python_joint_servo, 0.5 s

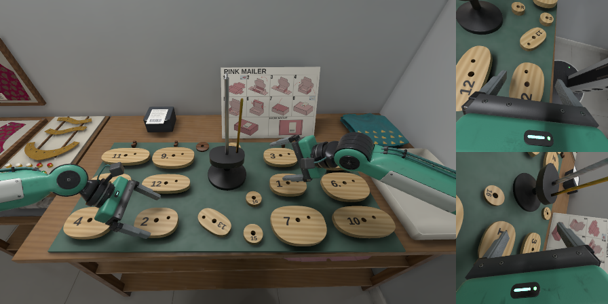R joints 56 60 -64 121 70 -45 107, 572 -164 936, 46 61 -65, 55 38 75, 105. L joints 97 74 -121 126 119 -39 120, 417 216 886, -1 -71 -71, -100 -3 5, 107. Torso joints 602. Base. Head 0 44. Camera 136 1 1396, 72 0 -70, 0 -100 0
right.servo_j([0.972, 1.050, -1.114, 2.114, 1.215, -0.786, 1.871])
right.gripper.move(0.105)
left.servo_j([1.700, 1.294, -2.114, 2.201, 2.083, -0.679, 2.100])
left.gripper.move(0.107)
torso.move(0.602)
base.move(0.000, 0.000, 0.000)
head.move(0.003, 0.766)

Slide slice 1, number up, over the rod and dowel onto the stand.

right.servo_j([0.953, 1.067, -1.083, 1.997, 1.594, -0.849, 1.849])
head.move(0.006, 0.767)
